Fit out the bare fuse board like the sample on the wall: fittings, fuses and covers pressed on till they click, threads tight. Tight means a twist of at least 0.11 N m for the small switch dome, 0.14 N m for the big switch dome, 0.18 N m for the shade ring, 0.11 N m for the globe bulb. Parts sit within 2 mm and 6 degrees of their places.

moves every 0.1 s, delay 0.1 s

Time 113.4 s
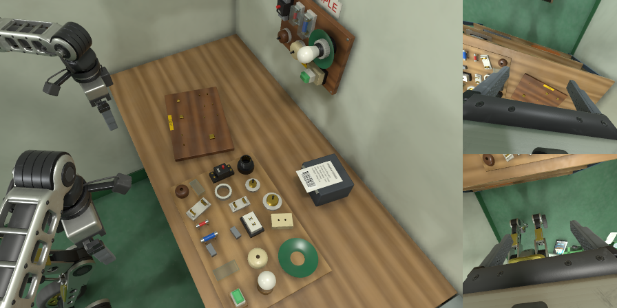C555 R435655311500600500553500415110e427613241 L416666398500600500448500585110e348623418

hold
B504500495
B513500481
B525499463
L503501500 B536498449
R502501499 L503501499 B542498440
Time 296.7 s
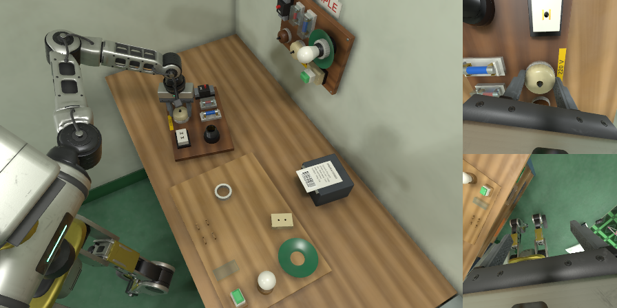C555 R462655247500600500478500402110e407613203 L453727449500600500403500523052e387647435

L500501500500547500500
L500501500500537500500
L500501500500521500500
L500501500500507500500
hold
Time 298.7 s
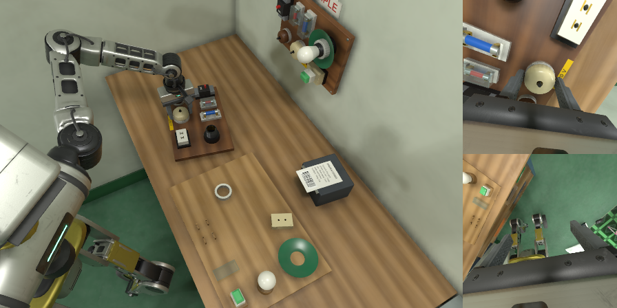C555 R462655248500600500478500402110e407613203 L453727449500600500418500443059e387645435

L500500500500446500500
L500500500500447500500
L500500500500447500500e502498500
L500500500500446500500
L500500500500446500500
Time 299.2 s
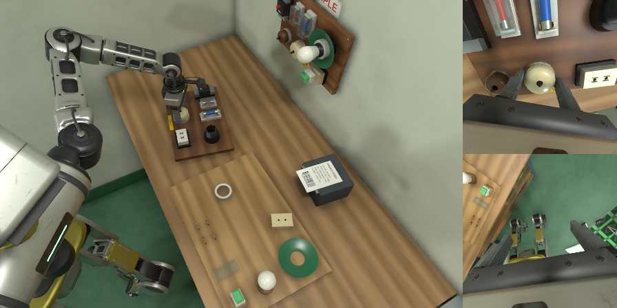C555 R462655247500600500478500402110e407613203 L453727449500600500506500400059e388643435

L500500500500447500500e502498500
L500500500500447500500
L500500500500446500500
L500500500500446500500e503497500
L500500500500446500500
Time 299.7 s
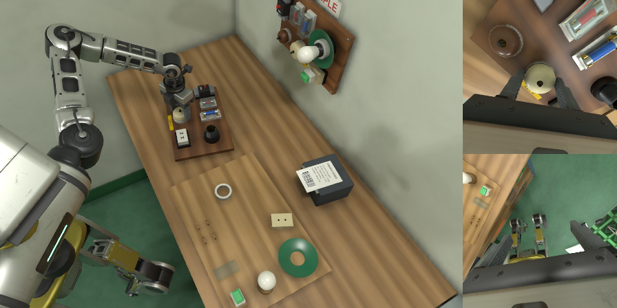C555 R462655247500600500478500402110e407613203 L453727449500600500589500453059e389641435

L500500500500446500500
L500500500500447500500e501495499
L500500500500447500500
L500500500500447500500e502497500
L500500500500455500500
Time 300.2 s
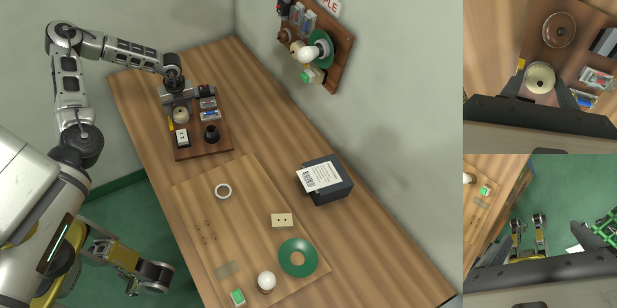C555 R462655248500600500478500402110e407613203 L453727449500600500586500551059e390639435

L500500500500468500500
L500500500500482500497
L500500500500493500500
L500500500500499500497
hold
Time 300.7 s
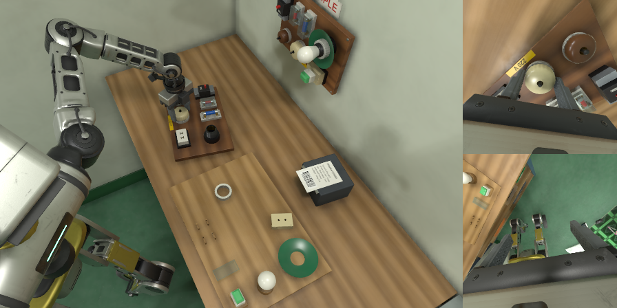C555 R462655248500600500478500402110e407613203 L453727449500600500565500576054e391637434

L500500500500500500497
hold
L500500500500507500500
L500500500500518500500
L500500500500531500500e498506501
L500500500500543500500
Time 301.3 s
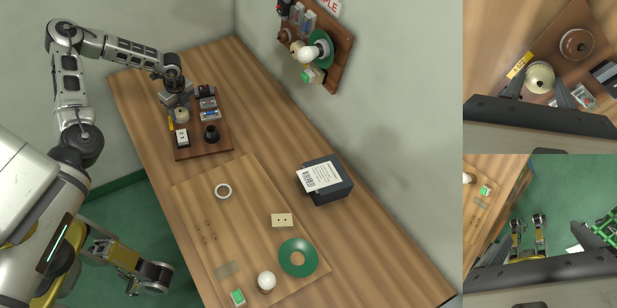C555 R462655247500600500478500402110e407613203 L453727449500600500578500562053e391638435

L500500500500550500500
L500500500500552500500e497507501
L500500500500553500500
L500500500500553500500
L500500500500552500500e498503500
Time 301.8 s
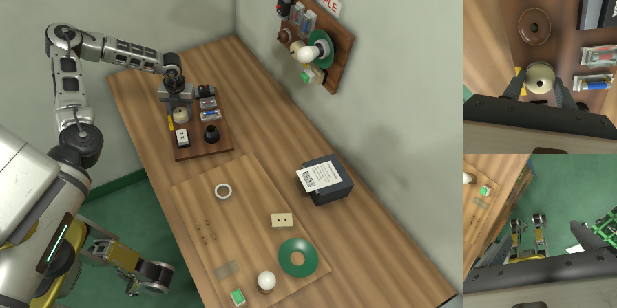C555 R462655248500600500478500402110e407613203 L453727449500600500596500471053e389641435

L500500500500552500500
L500500500500553500500e496504500
L500500500500553500500
L500500500500552500500e496504500
L500500500500552500500
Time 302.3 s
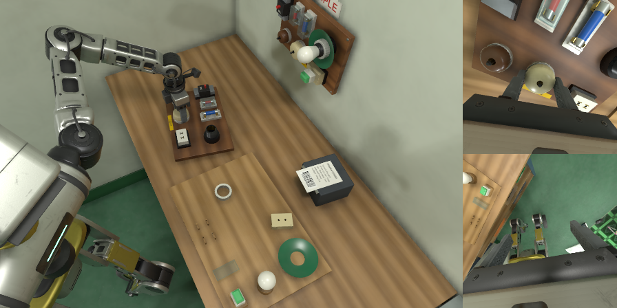C555 R462655248500600500478500402110e407613203 L453727449500600500527500404053e388643435

L500500500500553500500
L500500500500553500500e496505500
L500500500500552500500
L500500500500552500500
L500500500500553500500e498503500
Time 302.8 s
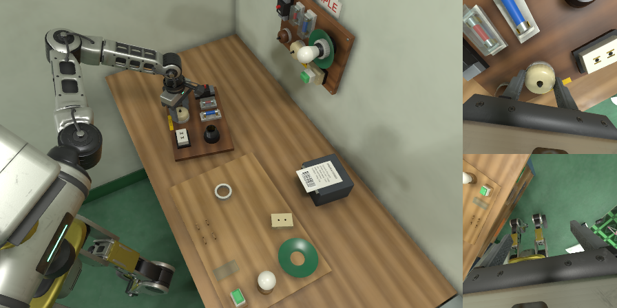C555 R462655248500600500478500402110e407613203 L453727449500600500434500425053e388645435

L500500500500553500500
L500500500500552500500
L500500500500552500500e497504500
L500500500500553500500
L500500500500553500500
